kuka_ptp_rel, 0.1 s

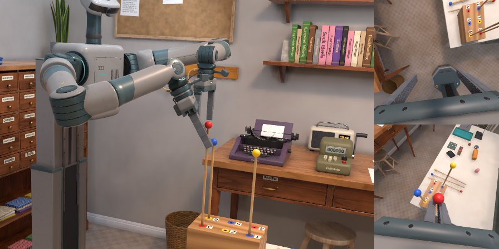R joints 75 48 -65 116 -114 85 -137, 662 -218 391, 47 17 -87, 34 -94 1, 7. L joints 106 33 -97 118 -77 86 -97, 509 118 404, 0 0 -100, 0 -100 0, 128. Torso joints 849. Camera 1140 -1490 705, -39 90 -19, 91 41 5

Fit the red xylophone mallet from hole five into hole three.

R: PTP_REL {A1 -1.27, A2 0.11, A3 -0.52, A4 -0.01, A5 -1.31, A6 -1.10, A7 0.06}
R: GRIP(0.0)
